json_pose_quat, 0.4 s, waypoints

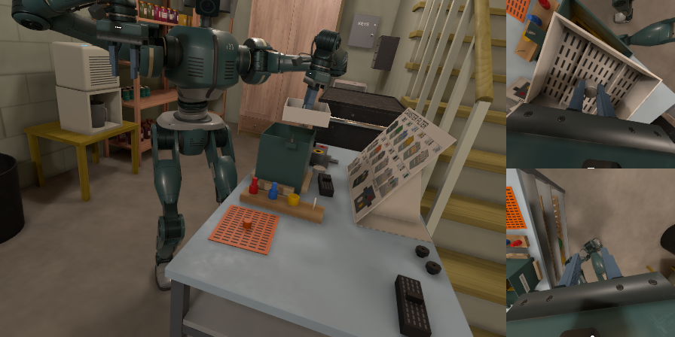R 335 -315 316, 0 0 -100, -50 -87 0, 38. L 418 230 256, -5 -11 -99, -93 36 1, 21. Base. Camera 1201 -393 433, -80 46 -39, 45 88 13
{"right": {"position": [0.335, -0.315, 0.316], "rotation": [0.000, 0.966, -0.257, 0.001], "gripper": 0.038}, "left": {"position": [0.418, 0.230, 0.256], "rotation": [0.050, 0.566, -0.823, 0.031], "gripper": 0.021}, "base": [0.000, 0.000, 0.000]}

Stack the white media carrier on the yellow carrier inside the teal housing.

{"left": {"position": [0.423, 0.179, 0.225], "rotation": [0.052, 0.511, -0.857, 0.032], "gripper": 0.011}}
